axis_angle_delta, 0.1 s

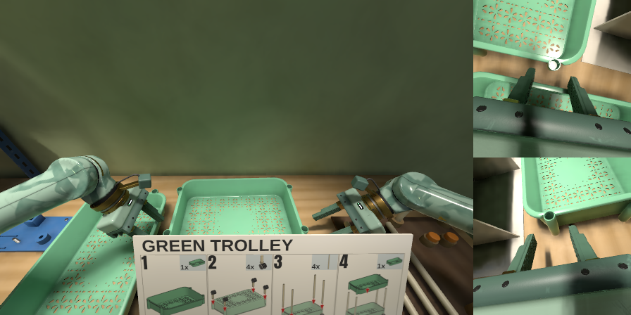R 443 -229 881, -3 77 -64, 100 4 0, 53. L 430 212 893, 0 -43 -90, -100 -3 1, 53. Base. Head 0 38. Camera 179 0 1322, 79 0 -61, 0 -100 0

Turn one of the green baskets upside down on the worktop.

right position: 0.0 0.1 -0.7; rotation: 0.00 0.06 -1.00 0.5
left position: 0.0 -0.1 -0.6; rotation: 0.54 -0.79 0.27 0.3
base: 0.0 0.0 0.0
